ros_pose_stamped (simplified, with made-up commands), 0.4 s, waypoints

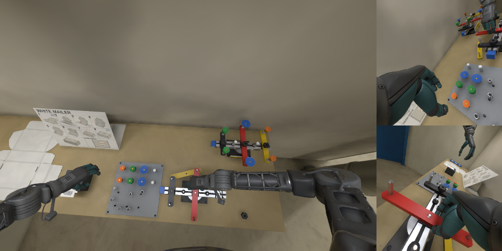R 209 -43 967, -11 2 -99, 13 99 1, 24, tips 16 27 124, 25 66 125, 7 66 125, -10 43 55. L 271 450 1098, 1 1 -100, -80 60 0, 45, tips 15 -17 124, 21 -77 126, 4 -77 125, -12 -77 122. Base. Camera 219 -3 1795, 40 -2 -92, -5 -100 0
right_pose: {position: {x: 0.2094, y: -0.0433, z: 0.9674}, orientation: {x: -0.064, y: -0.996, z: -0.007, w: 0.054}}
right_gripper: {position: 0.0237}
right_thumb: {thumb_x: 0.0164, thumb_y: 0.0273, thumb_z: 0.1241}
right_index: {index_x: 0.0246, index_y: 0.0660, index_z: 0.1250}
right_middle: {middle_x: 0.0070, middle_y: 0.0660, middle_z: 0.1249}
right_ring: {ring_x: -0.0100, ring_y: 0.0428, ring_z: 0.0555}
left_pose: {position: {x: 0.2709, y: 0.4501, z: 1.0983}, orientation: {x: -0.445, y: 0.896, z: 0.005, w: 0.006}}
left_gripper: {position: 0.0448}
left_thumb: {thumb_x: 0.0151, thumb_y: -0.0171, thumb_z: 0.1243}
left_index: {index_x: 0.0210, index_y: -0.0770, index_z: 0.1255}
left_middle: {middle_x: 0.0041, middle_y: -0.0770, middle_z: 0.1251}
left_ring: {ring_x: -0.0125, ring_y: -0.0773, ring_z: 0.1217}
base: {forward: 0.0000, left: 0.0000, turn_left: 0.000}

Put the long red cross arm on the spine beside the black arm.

right_pose: {position: {x: 0.2092, y: -0.0431, z: 0.9674}, orientation: {x: -0.065, y: -0.996, z: -0.007, w: 0.055}}
right_gripper: {position: 0.0333}
right_thumb: {thumb_x: 0.0154, thumb_y: 0.0210, thumb_z: 0.1244}
right_index: {index_x: 0.0245, index_y: 0.0724, index_z: 0.1252}
right_middle: {middle_x: 0.0068, middle_y: 0.0728, middle_z: 0.1259}
right_ring: {ring_x: -0.0100, ring_y: 0.0423, ring_z: 0.0569}
left_pose: {position: {x: 0.2710, y: 0.4500, z: 1.0985}, orientation: {x: -0.444, y: 0.896, z: 0.005, w: 0.006}}
left_gripper: {position: 0.0453}
left_thumb: {thumb_x: 0.0151, thumb_y: -0.0170, thumb_z: 0.1243}
left_index: {index_x: 0.0210, index_y: -0.0768, index_z: 0.1257}
left_middle: {middle_x: 0.0041, middle_y: -0.0772, middle_z: 0.1252}
left_ring: {ring_x: -0.0125, ring_y: -0.0772, ring_z: 0.1217}
base: {forward: 0.0000, left: 0.0001, turn_left: 0.000}
